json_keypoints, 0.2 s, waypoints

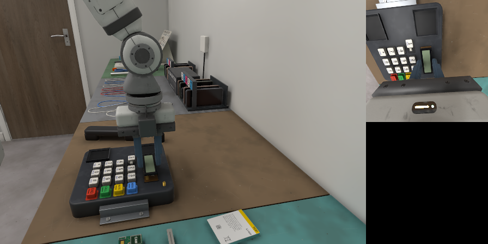R 486 -91 64, 1 0 -100, 97 -23 1, 27. Base. Camera 370 -506 339, 39 83 -40, 90 -43 0
{"arm": {"points": [485.7, -90.8, 184.1, 463.6, -85.1, 63.9, 509.3, -95.9, 64.2]}, "base": [0.0, 0.0, 0.000]}

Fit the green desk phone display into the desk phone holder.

{"arm": {"points": [485.9, -90.7, 174.4, 466.0, -85.5, 54.3, 507.0, -95.6, 54.5]}, "base": [-0.3, 0.0, 0.000]}
